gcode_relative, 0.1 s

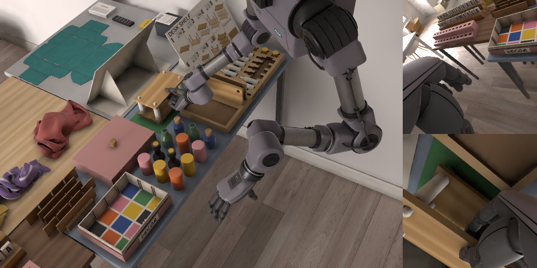R 322 -458 109, 58 -81 6, 2 -6 -100, 4, tips 15 39 124, 21 58 125, 5 58 125, -12 43 56, -28 40 50. L 333 301 322, -6 7 -100, -99 13 7, 96, tips 15 12 123, 26 -105 124, 5 -106 125, -16 -106 122, -40 -102 103. Base. Camera 564 931 1377, -17 -65 -75, -93 35 -9

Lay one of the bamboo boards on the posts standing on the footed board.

T1 G91 G1 X-0.1 Y0.0 Z-2.4 A0.0 B0.0 C0.0 S0.0
